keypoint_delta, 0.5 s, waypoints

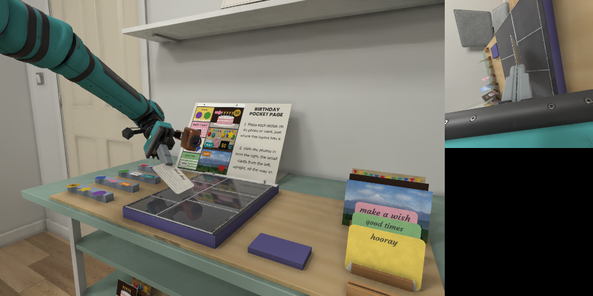R -152 180 715, 41 53 -74, -50 81 30, 0. Camera 288, 0 19 98, 100 0 0

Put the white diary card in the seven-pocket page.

R496508503501498499496505502
